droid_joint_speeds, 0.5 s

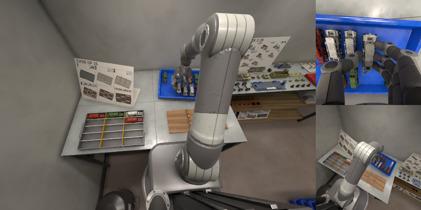R joints 10 32 3 101 -14 54 -104, 610 -63 88, 0 3 -100, 13 99 3, 21, tips 0 -23 176, 30 21 178, 0 21 178, -30 21 178. Torso joints 694. Base. Head -5 57. Camera 9 151 770, 54 -4 -84, -8 -100 0

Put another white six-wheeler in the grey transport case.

[-0.28, -0.34, -0.01, 0.39, 0.08, -0.10, 0.62, 0.96, 0.000, 0.000, 0.000, 0.000, 0.000, 0.000, 0.000, 0.000, 0.000, 0.000, 0.000, 0.000, 0.000, 0.000, 0.000, 0.000, 0.00, 0.00]
